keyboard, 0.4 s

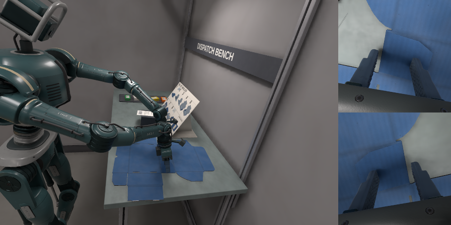R 74 621 717, 21 98 -6, 15 -9 -98, 50. L 48 622 913, 19 98 10, 13 7 -99, 50. Base. Camera 648, 6 41 91, 99 -14 0

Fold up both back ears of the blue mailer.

R> r12 s1 i1 L> a1 r12 w1 k1
